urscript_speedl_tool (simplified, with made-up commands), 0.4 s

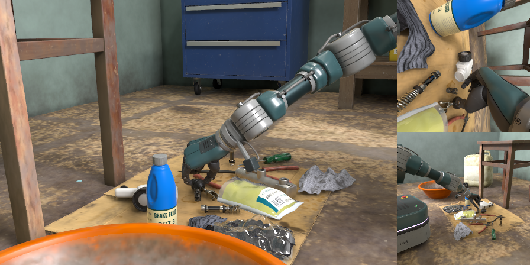R -9 363 991, -10 81 57, -99 0 -17, 15, tips 15 26 124, 15 68 126, 6 43 74, -10 40 66, -21 39 60. Camera 424, 0 24 97, 100 2 0

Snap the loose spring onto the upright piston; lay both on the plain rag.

speedl(in_tool([0.040, 0.006, 0.043, 0.00, 0.00, 0.00]), a=5)
rq_move(229)
set_thumb([0.000, 0.011, -0.003])
set_index([0.000, -0.013, -0.004])
set_middle([0.001, 0.001, -0.003])
set_ring([0.000, 0.000, -0.003])
set_little([0.000, 0.000, 0.000])
